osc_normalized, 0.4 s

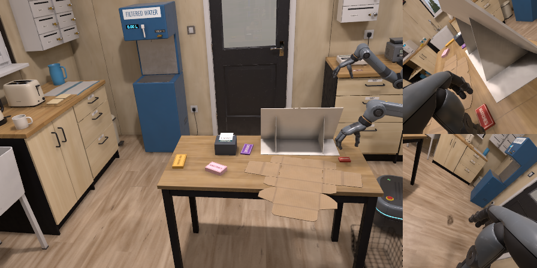R 548 -230 993, 0 0 -100, 100 0 0, 96, tips 17 -13 122, 29 106 123, 6 107 125, -18 107 121. L 448 627 894, -1 -1 -100, -95 -32 1, 67, tips 17 -5 124, 27 -88 125, 6 -88 125, -16 -89 121. Base. Camera 430 2216 1725, 43 -79 -44, -89 -44 -8

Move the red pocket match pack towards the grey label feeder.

[0.000, 0.000, 0.000, 0.000, 0.000, 0.000, -1.00, 0.000, 0.000, 0.000, 0.000, 0.000, 0.000, 0.000, 0.000, 0.000, 0.000, 0.000, 0.000, 0.018, 0.007, -0.001, -0.002, -0.003, -0.010, -0.39, 0.000, 0.000, 0.000, 0.000, 0.000, 0.000, 0.000, 0.000, 0.000, 0.000, 0.000, 0.000, 0.000, 0.000, 0.000]
